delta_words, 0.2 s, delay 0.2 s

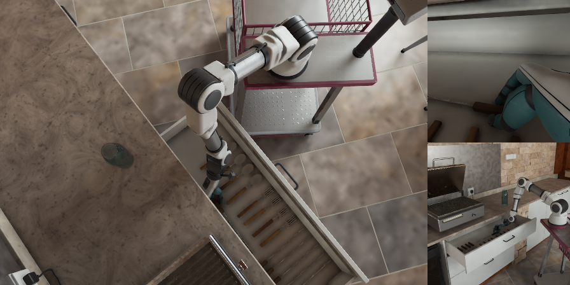R 19 1388 32, 36 79 -49, -81 1 -58, 10, tips 16 29 124, 16 65 125, 7 43 70, -10 40 63. Camera 2070, 1 98 20, 100 -1 0

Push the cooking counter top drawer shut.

R left 1 up 4 open 2t499498500i499502500m500500503r500500502
